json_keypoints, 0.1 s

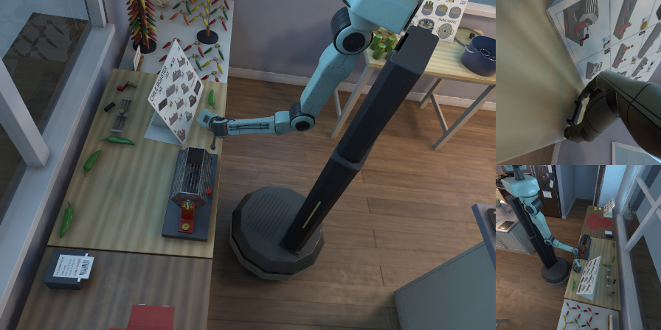R 520 43 17, 2 -67 -74, 100 3 -1, 46, tips 20 11 149, 20 101 150, 8 53 90, -13 48 80. Base. Camera -74 1049 1352, 19 -55 -81, -84 -52 15
{"arm": {"points": [517.9, 123.0, 106.1, 487.0, 41.7, 17.1, 553.2, 43.8, 16.7], "thumb": [19.7, 11.2, 148.9], "index": [19.6, 100.6, 150.3], "middle": [8.1, 52.5, 89.7], "ring": [-13.3, 48.5, 79.9]}, "base": [0.0, 0.0, 0.000]}

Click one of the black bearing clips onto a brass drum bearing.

{"arm": {"points": [518.0, 122.8, 106.1, 490.8, 41.6, 17.0, 549.4, 43.6, 16.7], "thumb": [19.7, 17.2, 148.9], "index": [19.6, 96.7, 150.3], "middle": [8.0, 53.2, 89.9], "ring": [-13.5, 48.5, 80.3]}}
